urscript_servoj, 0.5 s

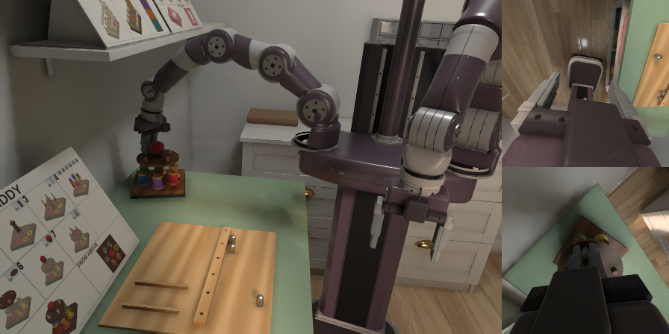R joints 89 50 16 63 -8 37 22, 57 -756 910, -8 -24 -97, -96 27 1, 16. L joints -21 15 24 99 0 41 21, 410 55 983, 0 0 -100, 0 -100 0, 94. Torso joints 711. Base. Camera 1037 -24 1377, -86 -31 -41, -36 93 4
servoj([1.5447, 0.8654, 0.2812, 1.1055, -0.1350, 0.6525, 0.3915]) # right
rq_move(211) # right
servoj([-0.3612, 0.2673, 0.4255, 1.7331, 0.0011, 0.7164, 0.3604]) # left
rq_move(0) # left
set_torso([0.711])
set_base([0.000, 0.000, 0.0000])

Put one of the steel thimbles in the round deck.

servoj([1.5444, 0.8582, 0.2793, 1.1085, -0.1345, 0.6593, 0.3908]) # right
rq_move(170) # right
